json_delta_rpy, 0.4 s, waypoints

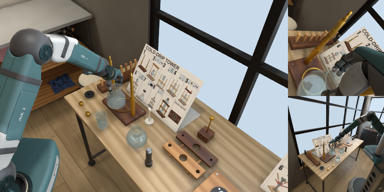R 265 592 204, 0 -1 -100, 35 94 -1, 46, tips 15 13 124, 21 74 125, 4 74 125. Base. Camera 471 -266 993, -5 71 -70, 100 7 0

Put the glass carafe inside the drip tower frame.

{"arm": {"position": {"x": 21.9, "y": 53.7, "z": -50.4}, "rotation": {"roll": 0.0, "pitch": -0.5, "yaw": 0.5}, "grip": 0.32, "thumb": {"thumb_x": 0.0, "thumb_y": 20.0, "thumb_z": -3.0}, "index": {"index_x": -0.5, "index_y": -12.4, "index_z": -2.8}, "middle": {"middle_x": 0.3, "middle_y": -7.5, "middle_z": -2.0}}, "base": {"forward": -0.3, "left": 0.0, "turn_left": 0.0}}
